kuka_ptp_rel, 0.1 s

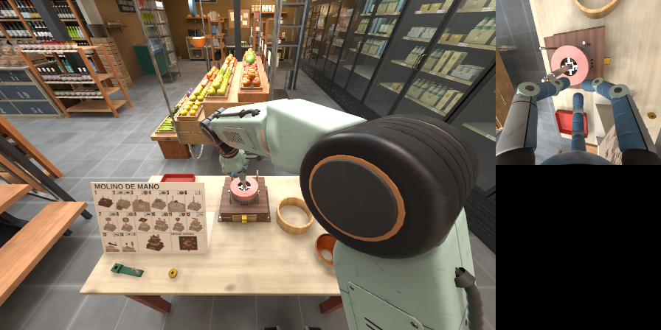R joints -33 21 83 -25 62 -100, 503 238 274, 25 -18 -95, -76 57 -31, 20, tips 0 -23 145, 13 8 144, -13 7 144. Torso joints 222. Base. Head 0 41. Camera 59 210 717, 75 0 -66, 0 -100 0

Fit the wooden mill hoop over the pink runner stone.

PTP_REL {A1 1.60, A2 -1.91, A3 4.77, A4 -0.10, A5 -3.70, A6 -1.76}
GRIP(15.0)
SET_thumb({thumb_x 0.0, thumb_y 4.4, thumb_z -3.2})
SET_index({index_x -10.7, index_y -6.2, index_z -4.8})
SET_middle({middle_x 10.8, middle_y -6.2, middle_z -5.0})
